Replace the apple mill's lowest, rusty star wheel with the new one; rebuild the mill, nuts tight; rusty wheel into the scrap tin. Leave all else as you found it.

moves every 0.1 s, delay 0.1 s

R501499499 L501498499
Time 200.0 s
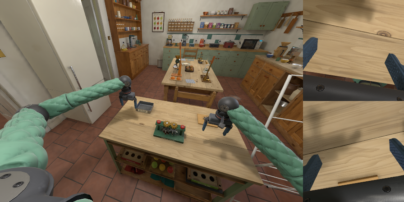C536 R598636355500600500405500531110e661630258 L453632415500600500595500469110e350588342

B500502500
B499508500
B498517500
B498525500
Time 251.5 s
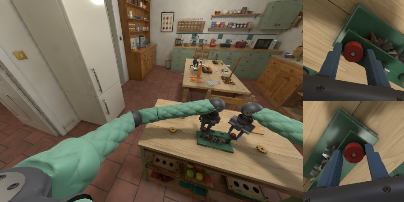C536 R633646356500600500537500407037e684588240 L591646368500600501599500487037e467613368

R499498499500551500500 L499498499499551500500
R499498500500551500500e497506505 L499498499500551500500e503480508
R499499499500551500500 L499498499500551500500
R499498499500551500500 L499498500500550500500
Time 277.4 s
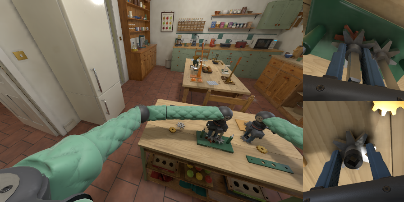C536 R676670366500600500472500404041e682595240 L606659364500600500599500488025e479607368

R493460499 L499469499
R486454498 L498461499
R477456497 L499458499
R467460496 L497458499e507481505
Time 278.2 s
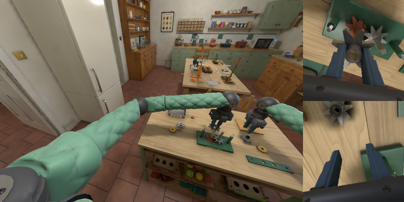C536 R655641364500600500471500404041e684587241 L599632364500600500599500488025e471597374

R449489495 L449505501e458510505
R449492495 L451511501e458512503
R450496494 L453517501e459513501
R452499494 L455520501e459513499
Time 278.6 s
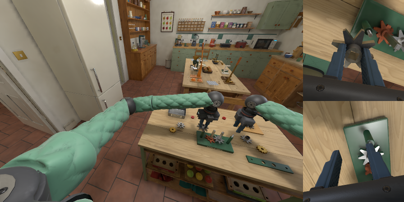C536 R634637362500600500472500404041e683590246 L579636365500600500599500488025e451601376

R461502495 L457523500e460514496
R470504496 L458526500e460516494
R485502498 L461530501e463515493
R494500499500500500500 L464535501e466515492
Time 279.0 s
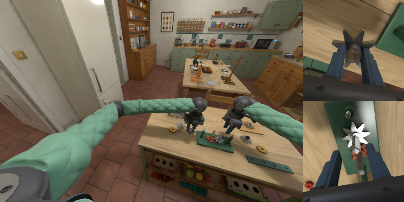C536 R619639360500600500471500404041e681593250 L561647365500600500599500488025e433607374

L471538500e473517490
L477540500e479518490
L486534499e489515492
L493526500e496512494
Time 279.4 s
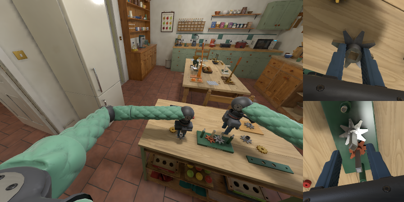C536 R619639360500600500471500404041e681593250 L550664366500600500599500488025e423613370

L497516500e501508496
L498507499e502505498
L499501499e503502499
L499499499
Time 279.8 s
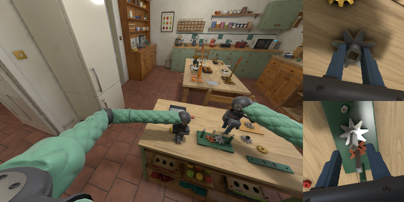C536 R619639360500600500471500404041e681593250 L549671366500600500599500488025e422616369

hold
L499499499
R499501500
R499511500
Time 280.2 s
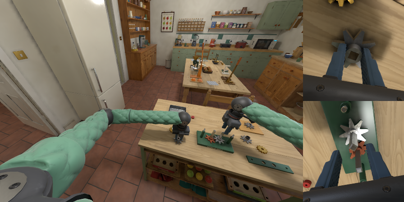C536 R619639360500600500471500404041e681593250 L549671366500600500599500488025e422616369

R498524499
R498535499
R499541499
R500538499
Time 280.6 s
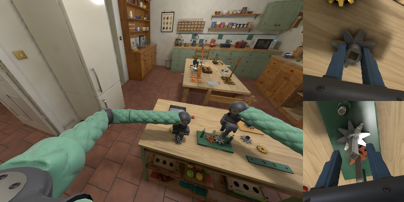C536 R619652360500600500471500404041e679599249 L549671366500600500599500488025e422616369

R499529499
R498515499
hold
hold
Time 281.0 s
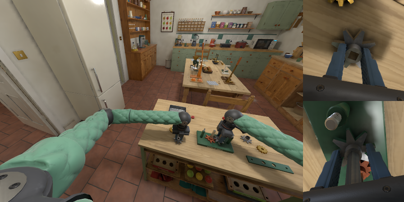C536 R619663360500600500471500404041e678602248 L549671366500600500599500488025e422616369

hold
R499498500500500500460 L499499499500500500515
hold
R499498499
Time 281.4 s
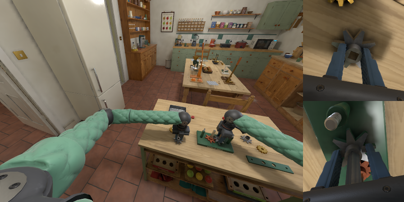C536 R619662360500600500471500404026e678602249 L549671366500600500599500488037e423616369

hold
R499496499 L499497500
R499488499 L499491500
R499477500 L499482499
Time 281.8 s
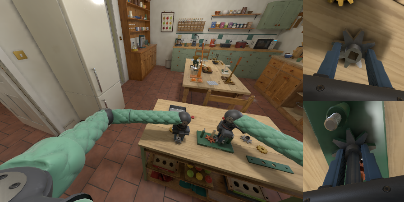C536 R619661360500600500471500404026e679601248 L549670366500600500599500488040e422615369

R499464500500500499500 L502470499
R499456499 L508462499
R499453499e503484509 L516460499e522485510
R500453501 L524463498e530485510
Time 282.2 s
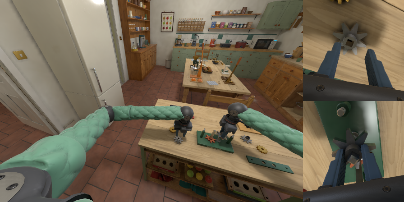C536 R619645360500600500471500404026e680595250 L553656366500600500599500488040e427610372

R505458506 L531467499e537488508
R513468512 L536473498e541490506
R523485521 L537478498
R531499529 L540481498
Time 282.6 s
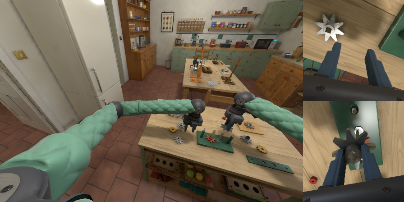C536 R625632366500600500471500404026e681590253 L567644365500600500599500488040e443605375

R533511531 L541484498
R532517530 L541487498
R531521528 L542489498
R531523528 L543491497e547492495
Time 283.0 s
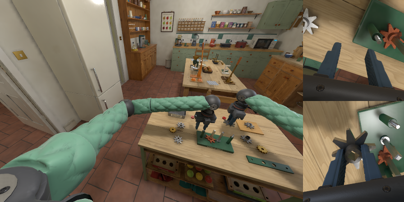C536 R639639379500600499471499404026e678592258 L586639365499600500599501488040e461602374

R529525527 L542495497e545493493
R529527527 L541497497e544495491
R528530526 L533500498e535497491
R528531525 L522502499
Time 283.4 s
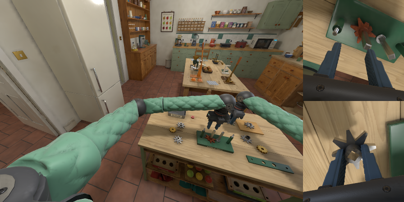C536 R653653392500600499471499404026e673595266 L604639364499600500599501488040e477599371

R525532524 L509502499
R522533521
R515529515 L499498499
R510523509
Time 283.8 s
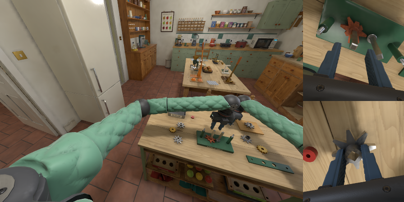C536 R662666400500600499471499404026e668600273 L606639364500600500599500488040e480599370

R504514503e490506513
R500508500e492504511
hold
hold
